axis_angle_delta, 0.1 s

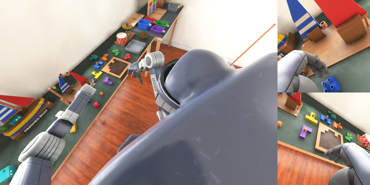R 379 -339 203, 0 0 -100, 100 0 0, 96, tips 15 -12 123, 21 106 124, 4 106 125, -13 107 122, -28 104 102. L 601 -29 35, 3 1 -100, -91 -42 -3, 42, tips 15 -18 124, 24 -76 125, 6 -75 125, -10 -41 66, -22 -39 60. Base. Camera 79 -50 725, 34 -37 -87, -73 -68 0

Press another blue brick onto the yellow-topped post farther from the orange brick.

right position: 0.0 0.0 0.0; rotation: -0.92 -0.39 -0.02 0.1
left position: 0.0 0.1 -1.1; rotation: -0.58 -0.79 0.19 0.1; thumb: 0.0 0.0 0.0; index: 0.0 0.0 0.0; middle: 0.0 -0.1 0.0; ring: 0.0 0.0 0.0; little: 0.0 0.0 0.0
base: 0.0 0.0 0.0
